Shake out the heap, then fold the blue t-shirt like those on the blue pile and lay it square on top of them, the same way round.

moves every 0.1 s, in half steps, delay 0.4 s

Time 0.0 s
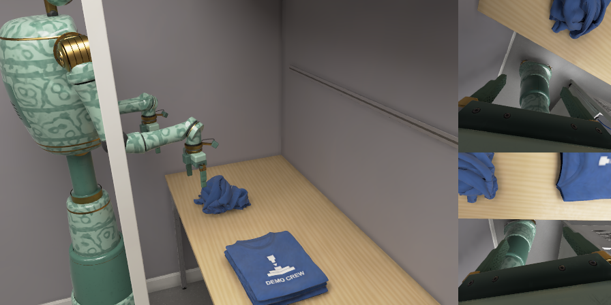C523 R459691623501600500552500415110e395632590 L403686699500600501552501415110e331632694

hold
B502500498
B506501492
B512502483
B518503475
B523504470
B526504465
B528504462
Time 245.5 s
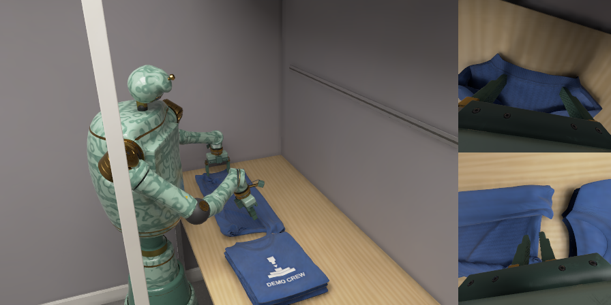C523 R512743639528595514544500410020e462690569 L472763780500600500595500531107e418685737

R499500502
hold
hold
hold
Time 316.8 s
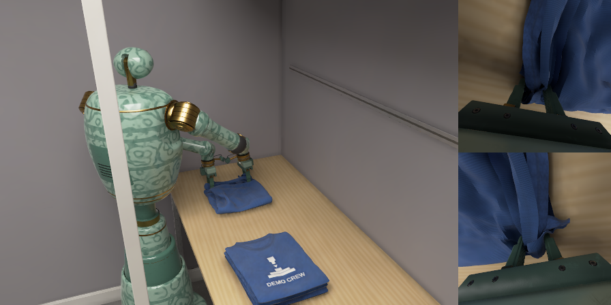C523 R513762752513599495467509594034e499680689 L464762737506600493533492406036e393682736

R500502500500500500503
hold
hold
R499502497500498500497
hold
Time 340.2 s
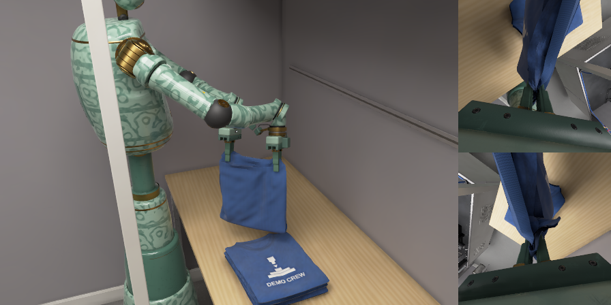C523 R536672601497596471544527586008e485603569 L491671626491596474457473414008e449608694

hold
hold
hold
hold
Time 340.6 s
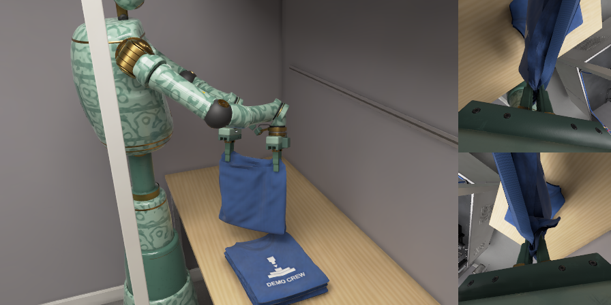C523 R536672601497596471544527586008e485603569 L491671626491596474457473414008e449608694

R502492505504506497500 L506492514504506497500
R503482513506514496500 L514484530507514495500
R505472521512520495500 L525474548510522494500
R508466524515526492500 L532468561513526491500
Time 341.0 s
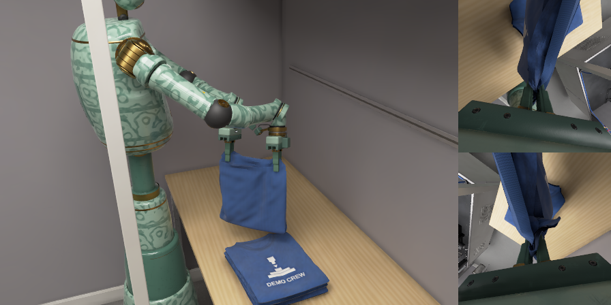C523 R536672601497596471544527586008e485603569 L491671626491596474457473414008e449608694

R508464529516528490500 L536464566516528490500
R508464529514528489500 L536464566516530490500
R505464530514528489500 L537464564514530489500
R502464530514530489500 L539466565515528488500
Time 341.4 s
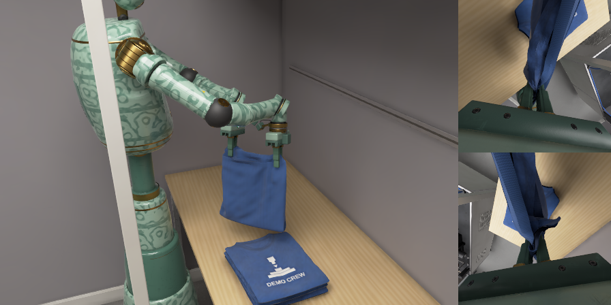C523 R537667604498597478554520582008e486602568 L495667634492598481446480418008e451606697

R502464532513530487500 L540464563513528487500
R502464532513528487500 L540464563512528486500
R503464533512528486500 L542464564512528486500
R502462535512528486500 L543462562513530484500
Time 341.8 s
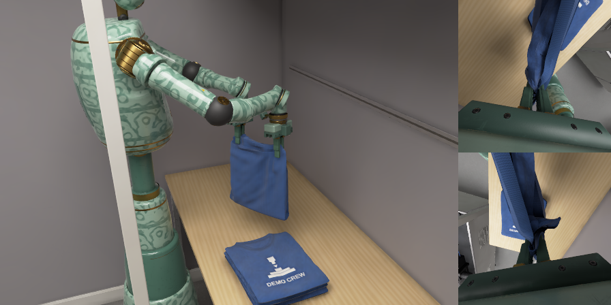C523 R539659611503599490573505568008e486599565 L505659649498600495427495432008e455600704

R500462536512528486500 L543462560511530483500
R500462536510528485500 L546464559509528482500
R498464539508530484500 L547464558508528484500
R499464542509530482500 L545462557509528482500
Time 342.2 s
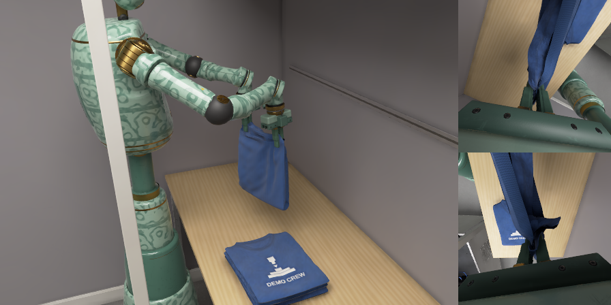C523 R539651618512599498585491551008e487598564 L514651663509600503414509449008e457595712

R499462542507528481500 L545462557507528481500
R497462541506528483500 L546462555505530480500
R498462544505528482500 L547464553503530481500
R497464546503528481500 L547464553503528481500
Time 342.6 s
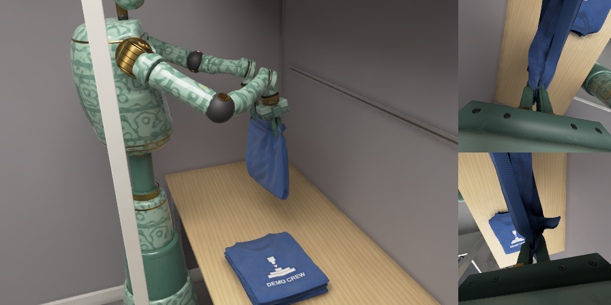C523 R540643626524597501592477531008e488597565 L524643675522597506408522469008e458592720

R496462547503528481500 L548462551503528481500
R498462548503528481500 L547462549502530479500
R498462548501530480500 L547462549500530478500
R497462550501530480500 L548462547499528479500
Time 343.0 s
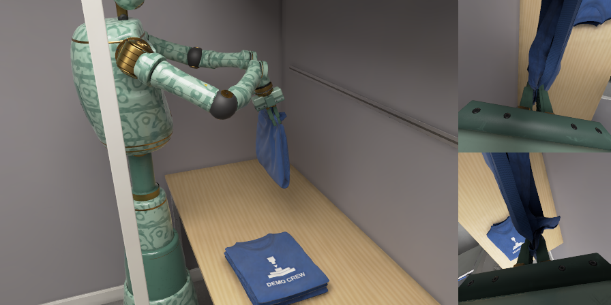C523 R539637634535594499593466513008e490596570 L533637685534594503407534487008e457590727

R495462554499528479500 L548462547498528481500
R498462553498528481500 L547462544497530480500
R497462555497528480500 L546462541497530480500
R498462553496528482500 L544464541497528480500
